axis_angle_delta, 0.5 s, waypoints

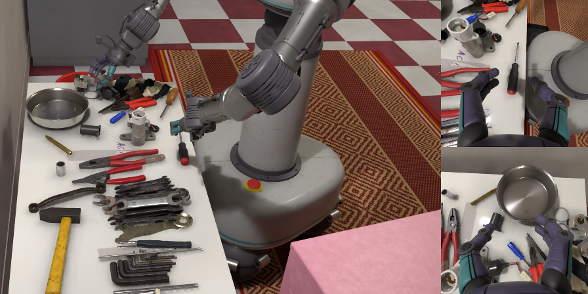R 425 -109 119, 62 10 -78, 16 -99 1, 51, tips 0 -31 96, 8 31 97, -8 31 97. L 235 79 95, -1 -72 -69, -100 -1 2, 39, tips 0 26 96, 8 -24 97, -8 -25 97. Camera 475 1153 838, -24 -78 -58, -97 21 11

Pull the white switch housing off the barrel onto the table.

right position: -8.9 6.1 1.9; rotation: -0.13 0.62 0.77 9.8; gripper: 5.2; thumb: 0.0 0.0 0.0; index: 0.0 0.1 0.0; middle: 0.0 0.1 0.0
left position: 0.1 6.9 4.0; rotation: 0.21 0.11 0.97 19.1; gripper: 4.0; thumb: 0.0 0.1 0.0; index: 0.0 -0.1 0.0; middle: 0.0 -0.1 0.0
